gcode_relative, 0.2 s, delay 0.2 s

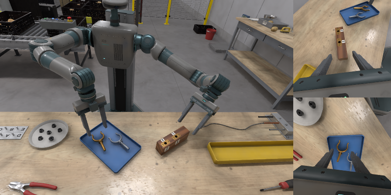R 724 89 70, 16 16 -97, -73 68 0, 71. L 634 521 82, 40 -43 -81, -73 -68 0, 86. Camera 1200 329 686, -78 -4 -63, -12 99 8

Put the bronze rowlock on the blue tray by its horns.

T1 G91 G1 X-4.5 Y-3.0 Z8.9
T2 G91 G1 X-3.1 Y2.5 Z7.1
